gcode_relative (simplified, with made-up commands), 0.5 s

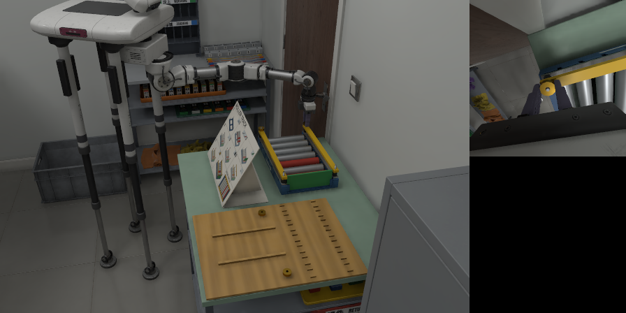R 892 205 107, 0 -1 -100, 44 -90 0, 27. Base. Camera 1231 -1741 1169, -29 79 -54, 94 33 -2

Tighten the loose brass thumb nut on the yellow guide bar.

G91 G1 X0.2 Y0.0 Z-0.3 A0.2 B-0.5 C-38.1 S16.9
